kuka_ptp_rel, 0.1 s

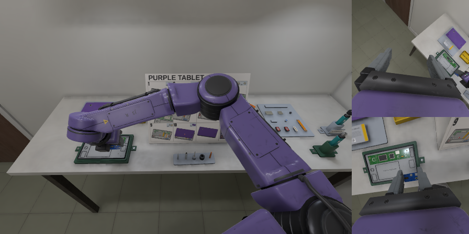R joints 103 8 75 87 49 100 74, 538 19 100, 36 -17 -92, -42 -91 0, 37. L joints 153 87 66 121 45 116 5, 460 411 352, 62 16 -77, 24 -97 0, 94. Torso joints 683. Base. Head -26 46. Camera 123 -34 600, 63 -30 -72, -43 -90 0

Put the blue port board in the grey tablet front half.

R: PTP_REL {A1 -0.76, A2 -0.33, A3 -0.34, A4 -0.50, A5 -0.35, A6 -0.60, A7 0.39}
R: GRIP(34.9)
L: PTP_REL {A1 0.02, A2 0.06, A3 0.01, A4 0.04, A5 -0.03, A6 0.04, A7 -0.03}
